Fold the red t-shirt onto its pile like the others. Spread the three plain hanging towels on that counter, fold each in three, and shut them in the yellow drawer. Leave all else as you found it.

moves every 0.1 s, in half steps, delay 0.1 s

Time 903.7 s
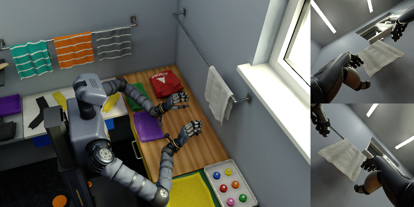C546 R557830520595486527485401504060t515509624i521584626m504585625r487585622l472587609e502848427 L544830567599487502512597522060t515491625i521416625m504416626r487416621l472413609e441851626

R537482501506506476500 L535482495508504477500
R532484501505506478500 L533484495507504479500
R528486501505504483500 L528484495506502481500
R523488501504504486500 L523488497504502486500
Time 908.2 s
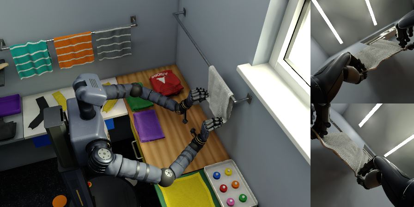C546 R584823525589459519459409499006t515533624i521552626m504556625r487555622l472557609e509845452 L571821570592461497538588529002t515464625i521445626m504449626r488445622l472445609e464845609

Rt500505500m500495500r500495500l500495500 Lt500491499i500507498r500505500l500505500
Rt500506500m500494500r500494500l500495500 Lt501490497i500505498m501505497r500506500
Rt500507499m500494499l500496500 Lt503474490i498513495m501510495
Rt501515495i499492497m500495497 Lt505461480i497521490m502514492
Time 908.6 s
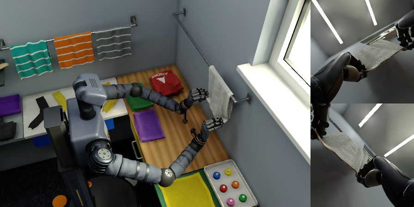C546 R584823525589459519459409499001t515534626i521550626m504551627r487549622l472551609e509845452 L571821570592461497538588529000t515462626i522447626m503449627r487451622l472450609e464845609

Rt503531487i498483493m501492495 Lt506457475i498524488m502515491
Rt506543477i497476488m501488493 Li498524488m503513492
hold
Rt505543476
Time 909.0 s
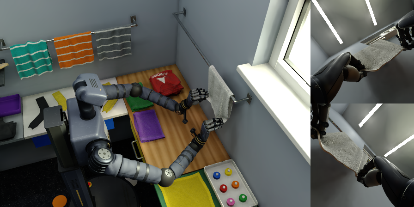C546 R584823525589459519459409499000t516536625i521549625m508551626r487547622l472549609e509845452 L571821570592461497538588529000t515460625i521447626m503451626r488453622l472451609e464845609

hold
hold
hold
hold
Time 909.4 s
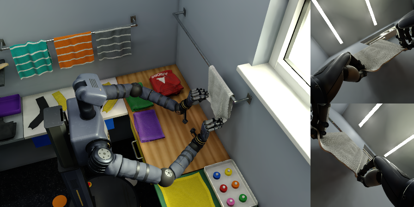C546 R584823525589459519459409499000t516536625i521549625m509551626r487547622l472549609e509845452 L571821570592461497538588529000t515460625i521447626m503452626r488453622l472451609e464845609

hold
Rt505542477
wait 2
R493494497499498502500 L492496499499500502500
R485488494498496506500 L483492495498498506500
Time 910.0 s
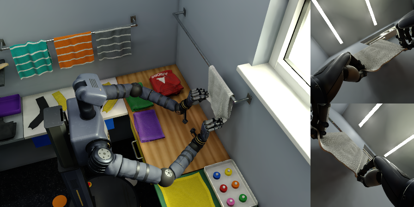C546 R584823525589459519459409499000t516536625i521549625m509551626r487547622l472549609e509845452 L571821570592461497538588529000t515460625i521447626m503452626r488453622l472451609e464845609

R478484491499496508500 L475486493497498507500
R473480491499496508500 L471482492497498507500
R472476488499496508500 L468480493497498507500e477496529
R471470487499494508500 L466476492496498509500
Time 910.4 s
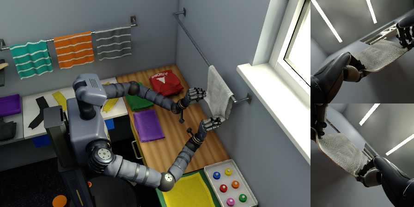C546 R580820524591465522464407499000t516536625i521549625m509551626r487547622l472549609e508844444 L566818569594466499533590527000t515460625i521447626m503452626r488453622l472451609e460846614

R467466486498494510500 L464468489494498508500
R463460484499494513500 L458464486494498508500
R460456483499494513500e495476452 L455460487495498511500
R458452482498494510500 L455458489494498513500
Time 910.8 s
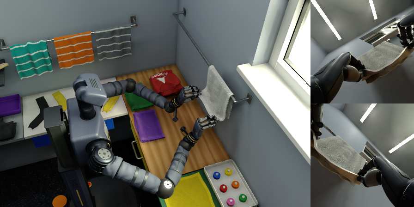C546 R573813521593473526472404499000t516536625i521549625m509551626r487547622l472549609e507841433 L558812566596473501526593524000t515460625i521447626m503452626r488453622l472451609e454845620

R457448484497492512500 L453452488493498512500
R458444482497492516500 L454448487492498514500e486488518
R456440481497492516500 L454442485491498516500e493480517
R456438481497494516500 L454436487494498515500e499472513
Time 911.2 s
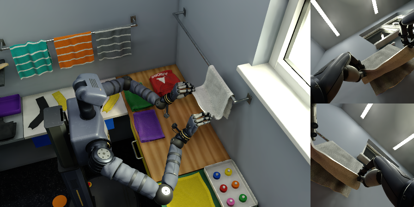C546 R564802517593483532482402499000t516536625i521549625m509551626r487547622l472549609e505835423 L548802564598483504516597519000t515460625i521447626m503452626r488453622l472451609e449844625

R458436482498494514500 L456436485494498515500e504468511
R459438484498494514500 L459438489492498514500e510464507
R462442486498494514500 L462442488494498513500
R465444485499494513500e494460478 L465444489495498511500
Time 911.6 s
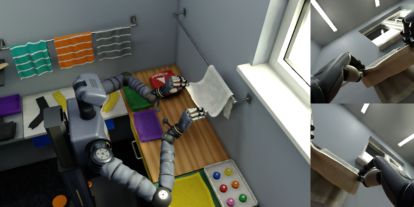C546 R554788513593495536494400500000t516536625i521549625m509551626r487547622l472549609e504827415 L538788561600495506504599514000t515460625i521447626m503452626r488453622l472451609e450837628

R471450487498496510500e495460481 L469450491496498509500
R476458490499496508500e496468485 L475458492496498509500
R487476494 L487476494
R496492498 L496492498
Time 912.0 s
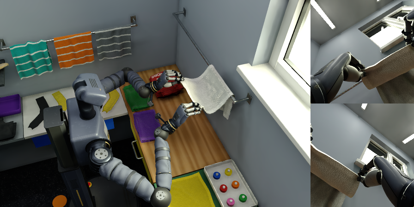C546 R547778511592503540503400502000t516536625i521549625m509551626r487547622l472549609e503819412 L531778559600503508496599511000t515459625i521447626m503452626r488453622l472451609e452829628

hold
hold
hold
hold
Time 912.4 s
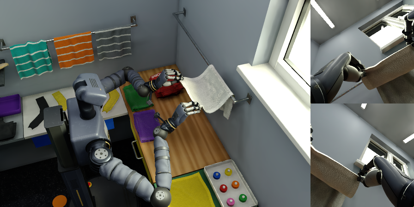C546 R547777511591503540503400502000t516536625i521549625m509551626r487547622l472549609e503819411 L531777558600503508496599511000t515459625i521447626m503452626r488453622l472451609e453828628

hold
R500500500
B493500500
B481500500
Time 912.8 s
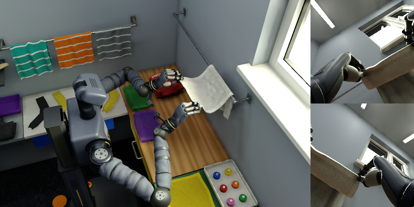C546 R547777511591503540503400502000t516536625i521549625m509551626r487547622l472549609e503819411 L531777558600503508496599511000t515459625i521447626m503452626r488453622l472451609e453828628

B467500500
B455500500
B447500500
B443500500
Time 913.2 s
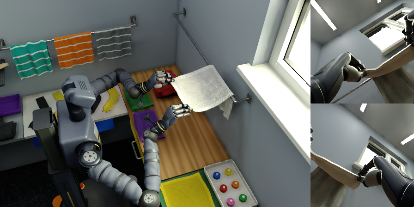C546 R531777506591503540503400502000t516536625i521549625m509551626r487547622l472549609e490819408 L515777554600503508496599511000t515459625i521447626m503452626r488453622l472451609e440828624

B442500500
B446500500
B454500500
B465500500
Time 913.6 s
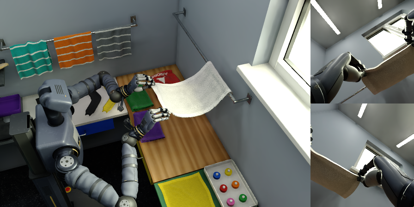C546 R506776500591503540503400501000t516536625i521549625m509551626r487547622l472549609e465819401 L491776547600503508496599511000t515459625i521447626m503452626r488453622l472451609e416828618

B478500500
hold
hold
hold
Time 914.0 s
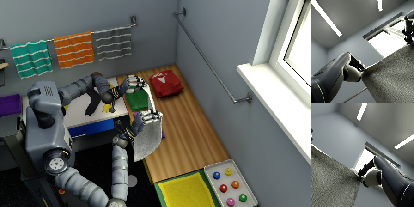C546 R499776497591503540503400501000t516536625i521549625m509551626r487547622l472549609e455819398 L483776545600503508496599511000t515459625i521447626m503452626r488453622l472451609e405828615

hold
hold
hold
hold
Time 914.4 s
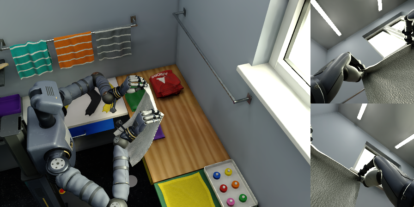C546 R499777498591503540503400501000t516536625i521549625m509551626r487547622l472549609e456819399 L483776545600503508496599511000t515459625i521447626m503452626r488453622l472451609e406828615

hold
hold
hold
hold
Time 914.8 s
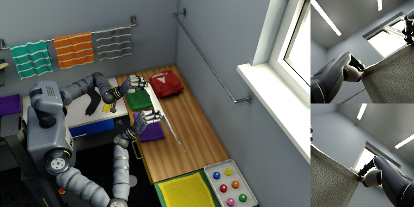C546 R500777498591503540503400502000t516536625i521549625m509551626r487547622l472549609e456819399 L484777546600503508496599511000t515459625i521447626m503452626r488453622l472451609e406828615

hold
hold
hold
hold
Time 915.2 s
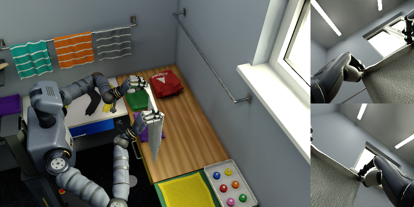C546 R500777498591503540503400502000t516536625i521549625m509551626r487547622l472549609e456819399 L484777546600503508496599511000t515459625i521447626m503452626r488453622l472451609e406828615

hold
hold
hold
hold
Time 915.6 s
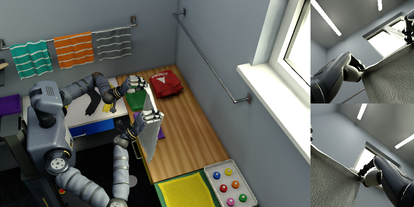C546 R500777498591503540503400502000t516536625i521549625m509551626r487547622l472549609e456819399 L484777545600503508496599511000t515459625i521447626m503452626r488453622l472451609e406828615

hold
hold
hold
hold
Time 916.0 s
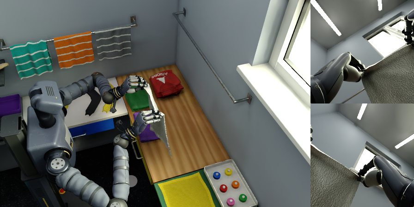C546 R500777498591503540503400502000t516536625i521549625m509551626r487547622l472549609e456819399 L484777545600503508496599511000t515459625i521447626m503452626r488453622l472451609e406828615

hold
hold
hold
hold
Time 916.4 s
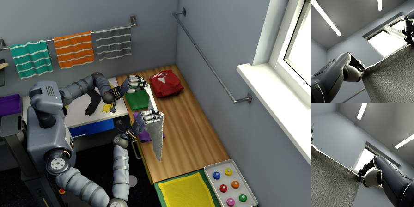C546 R500777498591503540503400502000t516536625i521549625m509551626r487547622l472549609e456819399 L484777545600503508496599511000t515459625i521447626m503452626r488453622l472451609e406828615

hold
hold
hold
hold
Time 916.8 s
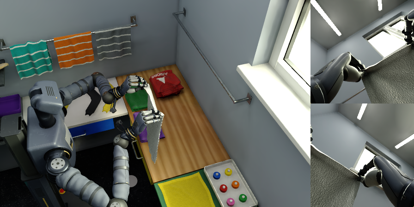C546 R500777498591503540503400502000t516536625i521549625m509551626r487547622l472549609e456819399 L484777545600503508496599511000t515459625i521447626m503452626r488453622l472451609e406828615

hold
hold
hold
hold
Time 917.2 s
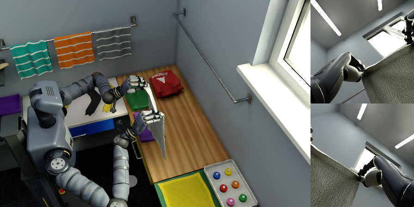C546 R500777498591503540503400502000t516536625i521549625m509551626r487547622l472549609e456819399 L484777545600503508496599511000t515459625i521447626m503452626r488453622l472451609e406828615

hold
hold
hold
hold
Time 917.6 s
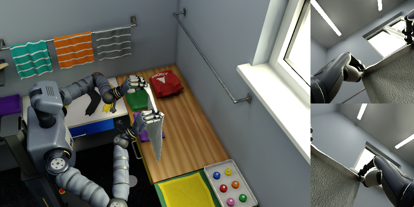C546 R500777498591503540503400502000t516536625i521549625m509551626r487547622l472549609e456819399 L484777545600503508496599511000t515459625i521447626m503452626r488453622l472451609e406828615

hold
hold
hold
hold
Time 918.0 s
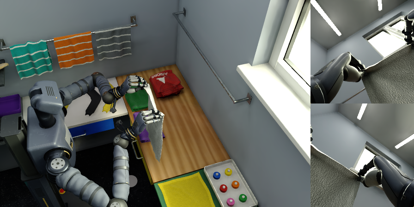C546 R500777498591503540503400502000t516536625i521549625m509551626r487547622l472549609e456819399 L484777545600503508496599511000t515459625i521447626m503452626r488453622l472451609e406828615

hold
hold
hold
hold
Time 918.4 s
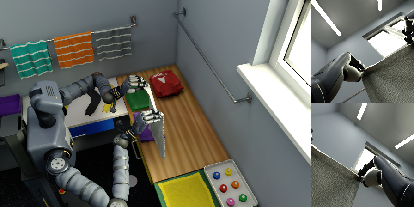C546 R500777498591503540503400502000t516536625i521549625m509551626r487547622l472549609e456819399 L484777545600503508496599511000t515459625i521447626m503452626r488453622l472451609e406828615

hold
hold
hold
hold
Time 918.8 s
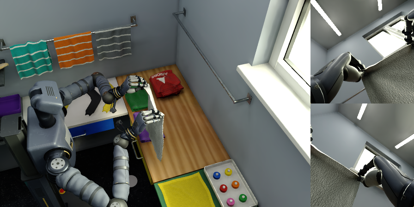C546 R500777498591503540503400502000t516536625i521549625m509551626r487547622l472549609e456819399 L484777545600503508496599511000t515459625i521447626m503452626r488453622l472451609e406828615

hold
hold
hold
hold
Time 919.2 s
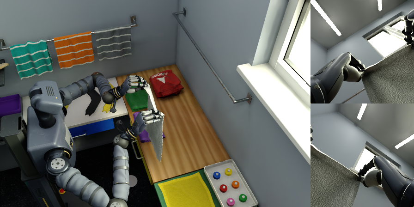C546 R500777498591503540503400502000t516536625i521549625m509551626r487547622l472549609e456819399 L484777545600503508496599511000t515459625i521447626m503452626r488453622l472451609e406828615

hold
hold
hold
hold
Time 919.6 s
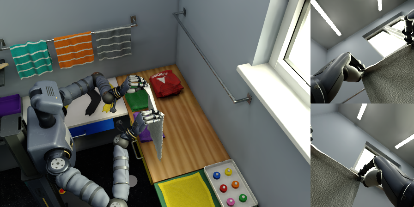C546 R500777498591503540503400502000t516536625i521549625m509551626r487547622l472549609e456819399 L484777545600503508496599511000t515459625i521447626m503452626r488453622l472451609e406828615

hold
hold
hold
hold
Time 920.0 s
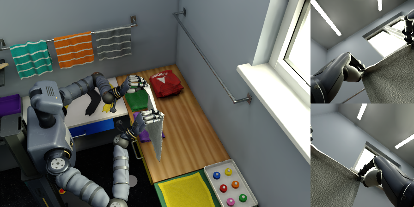C546 R500777498591503540503400502000t516536625i521549625m509551626r487547622l472549609e456819399 L484777545600503508496599511000t515459625i521447626m503452626r488453622l472451609e406828615

hold
hold
hold
B497500500
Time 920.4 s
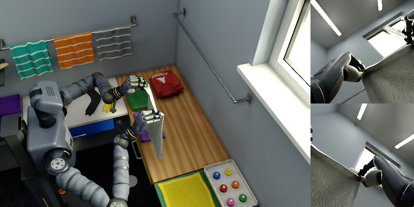C546 R500777498591503540503400502000t516536625i521549625m509551626r487547622l472549609e456819399 L484777545600503508496599511000t515459625i521447626m503452626r488453622l472451609e406828615

B486500500
B472500500
B461500500
B461500500
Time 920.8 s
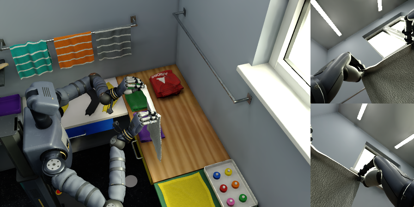C546 R493777496591504540503400502000t516536625i521549625m509551626r487547622l472549609e450819397 L477777544600504508495599510000t515459625i521447626m503452626r488453622l472451609e400828613

B470500500
B486500500
hold
hold
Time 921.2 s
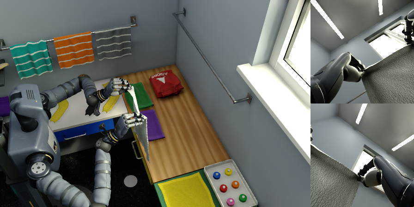C546 R480776492591503540503400501000t516536625i521549625m509551626r487547622l472549609e437819393 L464776540600503508496599511000t515459625i521447626m503452626r488453622l472451609e387828610

hold
hold
hold
hold
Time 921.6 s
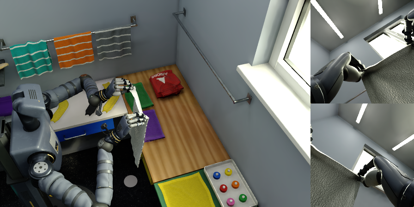C546 R481776493591503540503400501000t516536625i521549625m509551626r487547622l472549609e438819394 L465776540600503508496599511000t515459625i521447626m503452626r488453622l472451609e388828610

hold
hold
hold
hold
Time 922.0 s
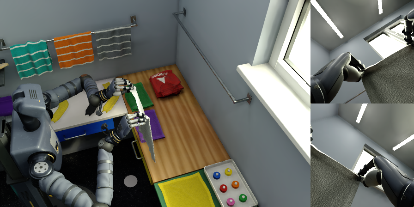C546 R482777493591503540503400502000t516536625i521549625m509551626r487547622l472549609e438819394 L466777541600503508496599511000t515459625i521447626m503452626r488453622l472451609e388828610

hold
R501502494499498502500 L501504494497500501500
R497504486 L497510488497500503500
R495506481498498504500 L495512482496500505500
